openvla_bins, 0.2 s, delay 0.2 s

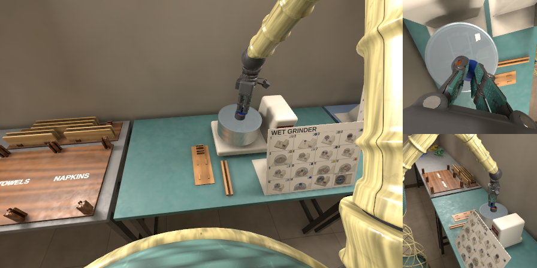R 193 -123 837, 0 70 72, -41 65 -64, 16. Base. Camera 1616, 0 -69 -72

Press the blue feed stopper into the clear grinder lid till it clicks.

128 128 129 128 129 128 21 128 128 128
